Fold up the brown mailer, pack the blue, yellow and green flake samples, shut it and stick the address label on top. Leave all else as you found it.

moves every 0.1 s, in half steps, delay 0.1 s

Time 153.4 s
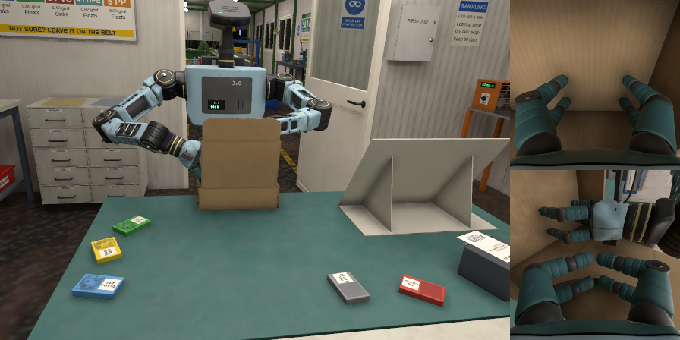C520 R481589500591541494542409507002t519491609i519509609m481511611r481491609e378573556 L501616511501600497599500515074t519545631i519455631m481454631r481545631e559556561

R451500570500500506500m500498498
R444502560499500513500
R439502546497498523500m500499499
R435504531496498532500
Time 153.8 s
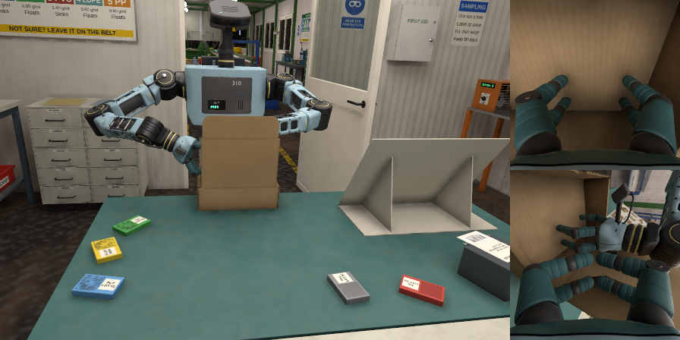C520 R473589510589544493545411507002t519491609i519509609m481509609r481491609e368569563 L501616511501600497599500515074t518545631i519455631m481454631r481545631e559556561

R431504521497498540500 Lt500498500
R428504515495498544500
R429504511495498544500
R448502507497500534500
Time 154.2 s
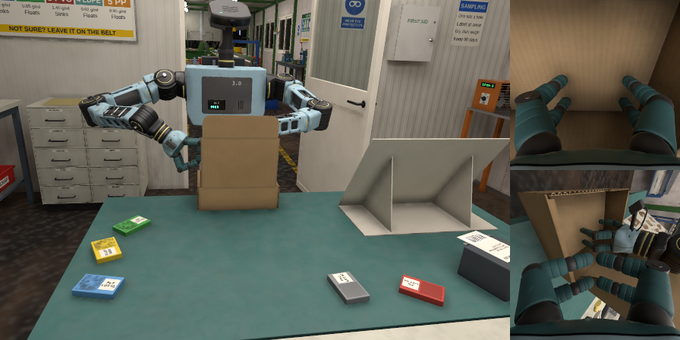C520 R462590513579560492561421510002t519491609i519509609m481509609r481491609e362562567 L501616511500600496599500515074t519545631i519455631m481454631r481545631e559556561

R469502503498500521500
hold
Lt500498501
hold
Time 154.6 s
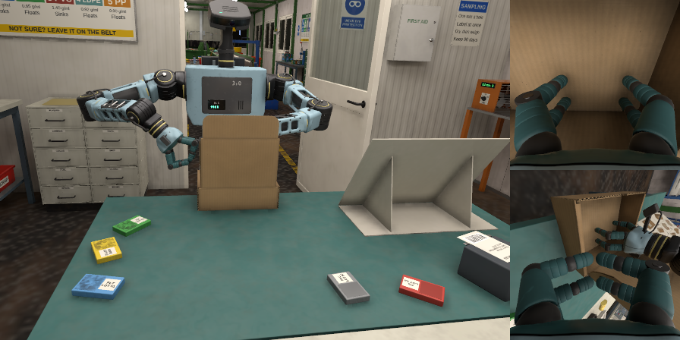C520 R457590514572569491570429511002t519491609i519509609m481509609r481491609e360558568 L501616511500600496599500515074t519545631i519455631m481454631r481545631e560556561

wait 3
R503500500
R506500500
hold
Lt499498502i500500501
hold
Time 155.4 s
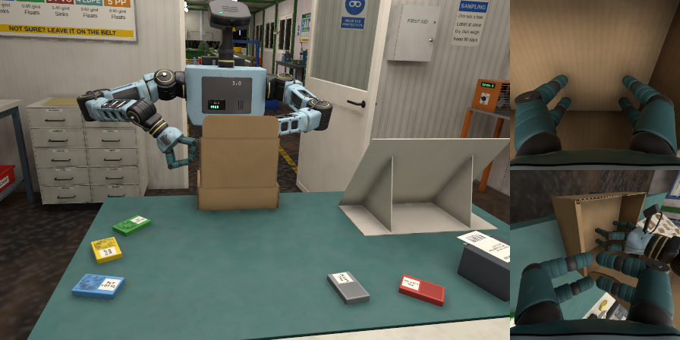C520 R457590514572569491570429511002t519491609i519509609m481509609r481491609e360558568 L501616511500600496599500515074t519545631i519455631m481454631r481545631e559556561

hold
hold
hold
R484494510500498514500t500488500i500512500m500512501r500488500 L501512499492502500500
R466488520501496530500t500479505i500521505m500521506r500479505 L497500494489502500500t500498500
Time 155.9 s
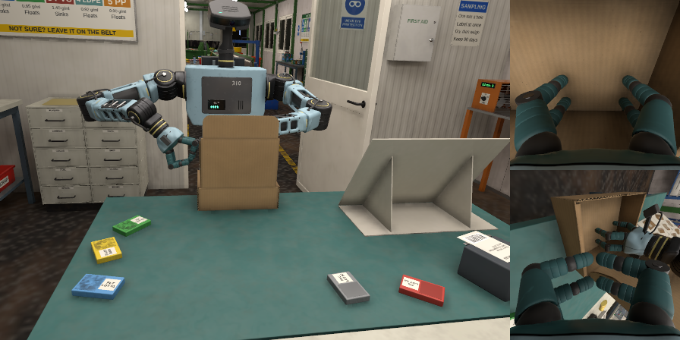C520 R457590514572569491570429511002t519491609i519509609m481509609r481491609e360558568 L501616511501600497599500515074t518545632i519455631m481454631r481545631e559556561

R450480527500496542500t500475510i500526510m500526510r500475510 L486494489482502498500t500499500i500501500m500502500r500498500
R443478531503496548500t500483508 L478492480476502498500t500497499i500507500m500508500r500492500
R439476532502496551500i500511505 L478492466476502498500t500493500i500513500m500514500r500486500e486486491
R438476536502496551500 L485492450477500497500t500492500i500513500m500513500r500487500
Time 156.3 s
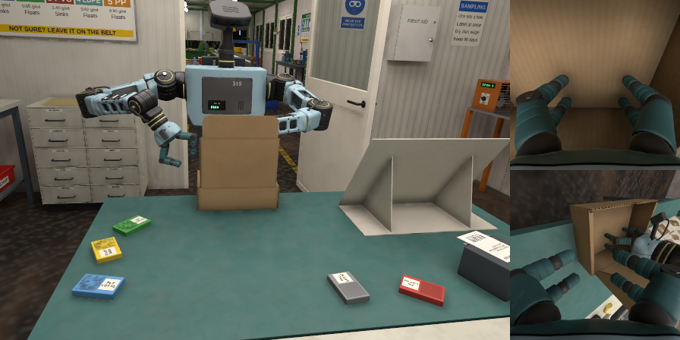C520 R451588517559580493581442512050t519466618i519532617m481532617r481468617e359555568 L499616509502600490599500514071t519545632i519457631m481457631r481543631e559556560

R438478536501496552500r500498500 L498494432482500498500t500503500i500494500m500494500r500506500
R435480531501496550500 L506496421484500498500
R421486508501496538500 L513496411487500499500m500488500
R405494481 L518496407487498499500m500492500
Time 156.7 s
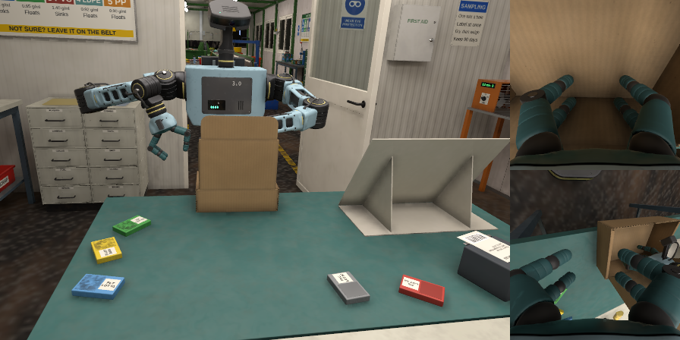C520 R442585521539592494591462513057t519463619i519536619m481537619r481464619e359551567 L497615501503598482599500514063t519541632i519463632m481463631r481537631e555554559

R389500461 L516496405487498499500
R382504451 L516496405487498499500m500499500
R377504447 L518496407486498497500
R379504445 L516496408487500499500m500501500
